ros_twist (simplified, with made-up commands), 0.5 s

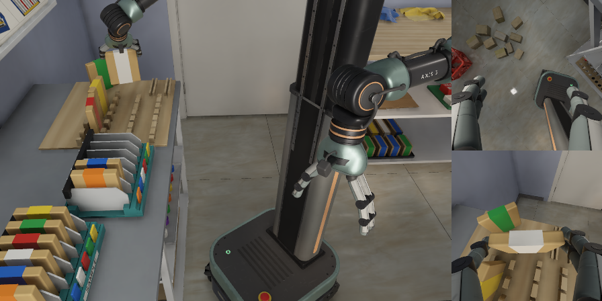R 258 -644 190, -16 -65 -74, -97 26 -1, 108, tips 0 -64 146, 12 62 147, -12 61 147. L 203 308 222, 16 16 -97, 21 -97 -12, 126, tips 0 75 145, 12 -74 147, -12 -74 147. Base. Camera 621 559 741, -43 -63 -65, -82 57 0

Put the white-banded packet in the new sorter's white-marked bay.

right_twist: {linear: {x: 0.076, y: 0.118, z: 0.004}, angular: {x: 0.00, y: -0.01, z: -1.77}}
right_gripper: {position: 0.094}
right_thumb: {thumb_x: 0.000, thumb_y: 0.000, thumb_z: 0.000}
right_index: {index_x: 0.000, index_y: 0.000, index_z: 0.000}
right_middle: {middle_x: 0.000, middle_y: 0.000, middle_z: 0.000}
left_twist: {linear: {x: 0.001, y: 0.000, z: 0.000}, angular: {x: 0.00, y: 0.00, z: 0.00}}
left_gripper: {position: 0.126}
left_thumb: {thumb_x: 0.000, thumb_y: 0.000, thumb_z: 0.000}
left_index: {index_x: 0.000, index_y: 0.000, index_z: 0.000}
left_middle: {middle_x: 0.000, middle_y: 0.000, middle_z: 0.000}
cmd_vel: {linear: {x: 0.000, y: 0.000}, angular: {z: 0.000}}
